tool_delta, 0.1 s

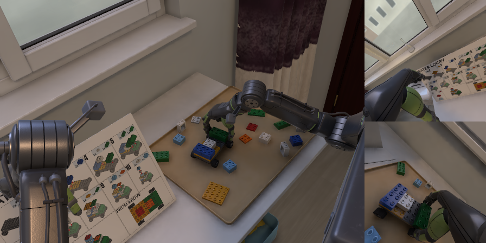R 52 782 781, -1 100 -1, -82 -1 57, 69, tips 16 5 124, 24 89 126, 7 89 125, -10 43 57, -22 41 51. L -277 469 339, 0 100 0, 84 0 -54, 96, tips 15 12 123, 21 -106 124, 4 -106 125, -13 -107 122, -28 -104 102. Base. Camera 835, -6 67 74, 100 9 0

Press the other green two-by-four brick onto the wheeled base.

R500500500500500500506t500496500i500501500m500501501r500499504l501498506 L500500500 B500500500
